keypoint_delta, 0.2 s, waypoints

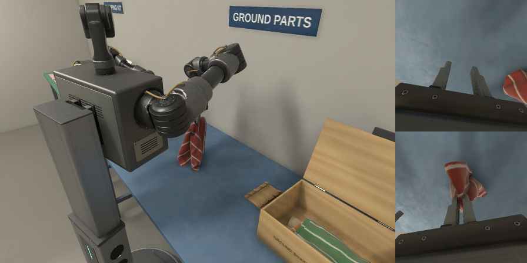R -14 575 1132, -4 100 4, 79 5 -61, 9. L -286 671 1256, 0 100 0, 95 0 -32, 41. Base. Camera 803, -1 49 87, 100 1 0

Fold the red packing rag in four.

R501500499501500498494500504 L500499500 B500500500
